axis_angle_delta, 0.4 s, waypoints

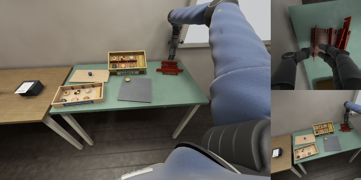R 867 -757 90, -7 3 -100, -85 53 8, 13, tips 0 -18 177, 15 17 178, -15 17 178. Base. Camera 132 -42 631, 63 -29 -72, -42 -91 0

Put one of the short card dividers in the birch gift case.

position: -0.2 -0.2 -4.4; rotation: -0.18 -0.98 0.11 0.4; gripper: 1.3; thumb: 0.0 0.0 0.0; index: 0.0 0.0 0.0; middle: 0.0 -0.1 0.0
base: 0.0 0.0 0.0
